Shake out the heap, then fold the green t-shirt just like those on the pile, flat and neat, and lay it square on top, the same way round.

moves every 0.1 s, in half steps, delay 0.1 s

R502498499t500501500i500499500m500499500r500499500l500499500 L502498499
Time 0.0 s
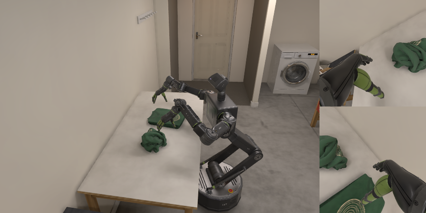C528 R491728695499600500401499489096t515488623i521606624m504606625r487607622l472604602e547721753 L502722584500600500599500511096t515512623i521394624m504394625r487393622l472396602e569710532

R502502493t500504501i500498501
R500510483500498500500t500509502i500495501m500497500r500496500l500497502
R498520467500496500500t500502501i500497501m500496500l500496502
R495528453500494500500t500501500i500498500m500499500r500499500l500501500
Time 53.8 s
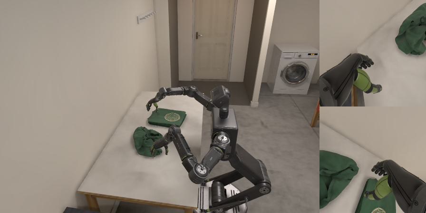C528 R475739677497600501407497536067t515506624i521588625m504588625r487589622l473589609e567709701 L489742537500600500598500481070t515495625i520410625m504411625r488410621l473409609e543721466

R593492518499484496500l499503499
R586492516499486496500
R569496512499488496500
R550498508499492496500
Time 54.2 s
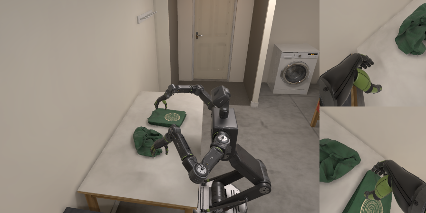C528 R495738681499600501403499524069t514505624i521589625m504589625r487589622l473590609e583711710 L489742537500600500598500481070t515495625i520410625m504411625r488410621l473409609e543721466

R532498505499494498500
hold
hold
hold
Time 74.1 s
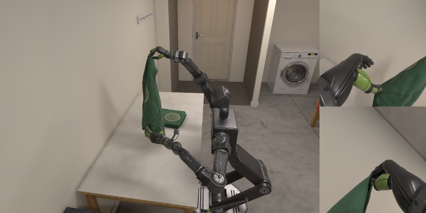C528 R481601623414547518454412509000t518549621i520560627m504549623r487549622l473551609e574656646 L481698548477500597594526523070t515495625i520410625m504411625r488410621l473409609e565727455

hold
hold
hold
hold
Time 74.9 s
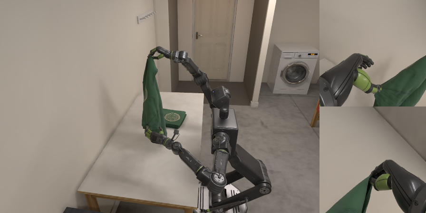C528 R481601623414547518454412509000t518549621i520560627m504549623r487549622l473551609e574656646 L481698548477500597594526523070t515495625i520410625m504411625r488410621l473409609e565727455

hold
hold
hold
hold
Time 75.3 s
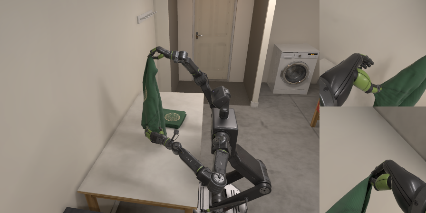C528 R481601623414547518454412509000t518549621i520560627m504549623r487549622l473551609e574656646 L481698548477500597594526523070t515495625i520410625m504411625r488410621l473409609e565727455

hold
hold
hold
hold
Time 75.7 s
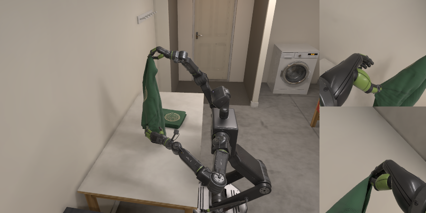C528 R481601623414547518454412509000t518549621i520560627m504549623r487549622l473551609e574656646 L481698548477500597594526523070t515495625i520410625m504411625r488410621l473409609e565727455

hold
hold
hold
hold
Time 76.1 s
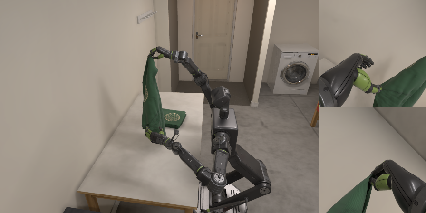C528 R481601623414547518454412509000t518549621i520560627m504549623r487549622l473551609e574656646 L481698548477500597594526523070t515495625i520410625m504411625r488410621l473409609e565727455

hold
hold
hold
hold
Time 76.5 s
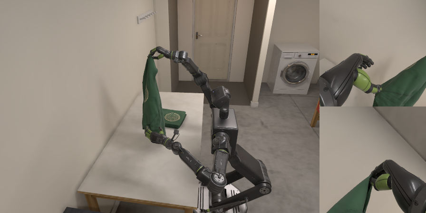C528 R481601623414547518454412509000t518549621i520560627m504549623r487549622l473551609e574656646 L481698548477500597594526523070t515495625i520410625m504411625r488410621l473409609e565727455

hold
hold
hold
hold
hold
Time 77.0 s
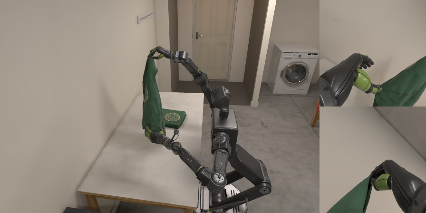C528 R481601623414547518454412509000t518549621i520560627m504549623r487549622l473551609e574656646 L481698548477500597594526523070t515495625i520410625m504411625r488410621l473409609e565727455

hold
hold
hold
hold
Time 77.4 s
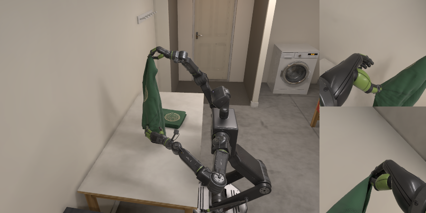C528 R481601623414547518454412509000t518549621i520560627m504549623r487549622l473551609e574656646 L481698548477500597594526523070t515495625i520410625m504411625r488410621l473409609e565727455

hold
hold
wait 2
R503494503e497496499 L501494502e502492499
R503484503e497486499 L501484502e502480499
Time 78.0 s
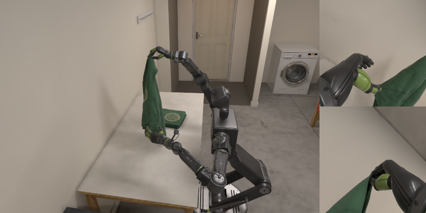C528 R481601623414547518454412509000t518549621i520560627m504549623r487549622l473551609e574656646 L481698548477500597594526523070t515495625i520410625m504411625r488410621l473409609e565727455

R503470503e499470498 L503468501e502470499
R503456503e500460494 L503456501e500462500
R505446502e498456484 L503446503e498456501
R504448500e498458484 L503446503e498456501
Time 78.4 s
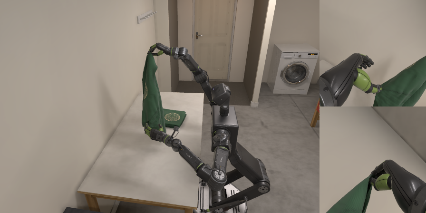C528 R481594623414547518454412509000t518549621i520560627m504549623r487549622l473551609e574651645 L481691548477500597594526523070t515495625i520410625m504411625r488410621l473409609e565721455

R503454501e499460492 L503456501e500458500
R503458503e500460500 L503460501e502460499
R503456503e499460498 L503456501e500460500
R504458505e500458500 L503456503e500458500
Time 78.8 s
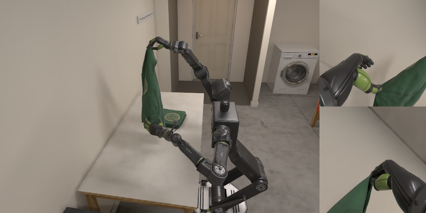C528 R481584623414547518454412509000t518549621i520560627m504549623r487549622l473551609e573642643 L481681548477500597594526523070t515495625i520410625m504411625r488410621l473409609e565712455

R505458502e500460500 L503458503e500458500
R505458502e499460498 L503456503e502460499
R505460502e499460498 L503458501e502460499
R505464502e500462506 L503464501e502462499
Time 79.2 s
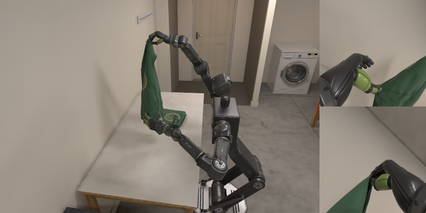C528 R481575623414547518454412509000t518549621i520560627m504549623r487549622l473551609e573633643 L481672548477500597594526523070t515495625i520410625m504411625r488410621l473409609e565703455

R503474503e501464519 L503474501e504466499
R503488503e501480515
hold
hold
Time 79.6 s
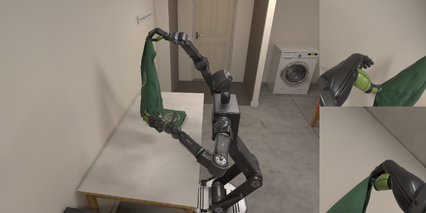C528 R481571623414547518454412509000t518549621i520560627m504549623r487549622l473551609e574626647 L481668548477500597594526523070t515495625i520410625m504411625r488410621l473409609e565696454

hold
hold
hold
hold
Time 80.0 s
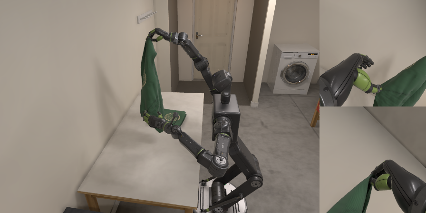C528 R481571622414547518454412509000t518549621i520560627m504549623r487549622l473551609e574626646 L481668548477500597594526523070t515495625i520410625m504411625r488410621l473409609e565696454

hold
hold
R513504510498506501500 L507504506500498500500l499499500
R522512517498510501500 L510512509499496498500t500496500i500502500m500501500r500501500l499500500
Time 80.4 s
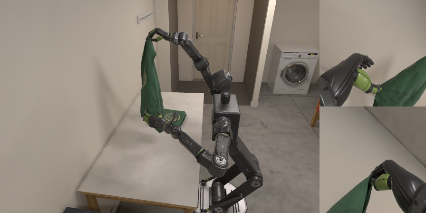C528 R481572623414547518454412509000t518549621i520560627m504549623r487549622l473551609e574626646 L481668548476500597594526523070t515495625i520410625m504411625r488410621l473409609e565696454

R532522526499516498500 L514520514499496498500t500501500i501500500m499500500
R537532535499522498500 L518526519501494497500t500494500i500503500m500502500r500502500l500501500
R540538538497526499500 L519534523501492497500t500501500i501500500m500500499
R540544538497530497500 L520536524501492497500t500494500i500503500m500502500r500502500l500501500
